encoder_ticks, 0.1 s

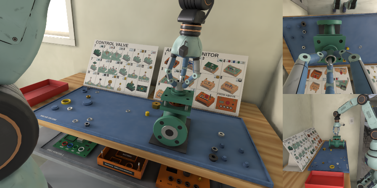R joints 26 12 101 5 61 -88, 407 -198 1065, 0 1 -100, 50 87 1, 22, tips 0 -17 145, 16 10 146, -19 11 146. Torso joints 270. Base. Camera -106 -242 1238, 86 30 -41, 36 -93 6
2349,2183,3193,2100,2738,1042,22,0,-17,145,16,10,146,-19,11,146,270,0,0,2048

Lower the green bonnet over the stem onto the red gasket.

2348,2188,3202,2101,2724,1041,23,-1,9,129,-25,-7,112,21,-8,113,270,0,0,2048
